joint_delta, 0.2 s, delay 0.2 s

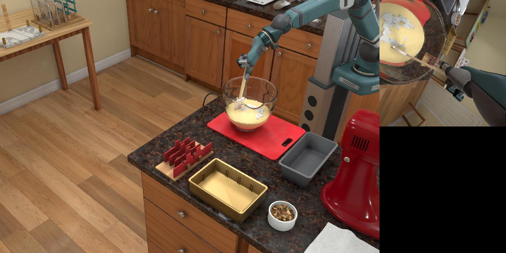R joints 98 30 75 18 -86, -76 -730 1199, -68 -55 -48, 71 -64 -28, 0, tips 66 95 79, 23 46 58, 5 45 53. Torso joints 641. Base. Camera 968 -1634 1915, -66 45 -60, 55 83 1

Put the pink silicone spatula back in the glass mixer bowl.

R463468505565605500t498501500i500501499m500501499 B500500500
